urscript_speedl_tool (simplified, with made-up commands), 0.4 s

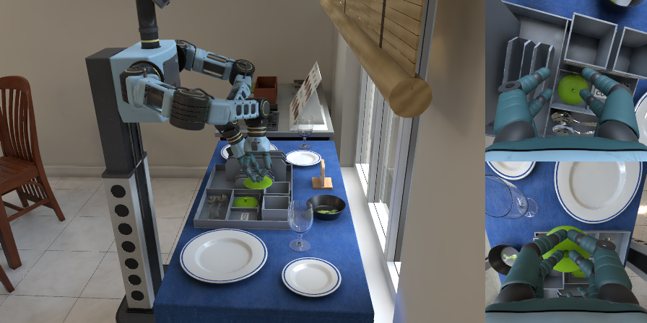R 21 626 1226, -2 97 -25, -100 0 10, 0, tips 19 -5 131, 19 8 131, -19 11 131, -19 -11 131. L 9 704 1435, 41 91 0, 10 -5 -99, 44, tips 19 30 131, 19 -30 131, -19 -30 131, -19 30 131. Base. Camera 1591, -2 42 91, 100 4 0

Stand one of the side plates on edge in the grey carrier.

right: speedl(in_tool([-0.117, 0.090, 0.195, -0.01, -0.01, -0.01]), a=5)
right: rq_move(255)
right: set_thumb([0.000, 0.000, 0.000])
right: set_index([0.000, 0.000, 0.000])
right: set_middle([0.000, 0.000, 0.000])
right: set_ring([0.000, 0.000, 0.000])
left: speedl(in_tool([0.166, -0.186, 0.009, 0.15, -0.08, -0.96]), a=5)
left: rq_move(153)
left: set_thumb([0.000, 0.000, 0.000])
left: set_index([0.000, 0.000, 0.000])
left: set_middle([0.000, 0.000, 0.000])
left: set_ring([0.000, 0.000, 0.000])
set_base([0.000, 0.000, 0.000])
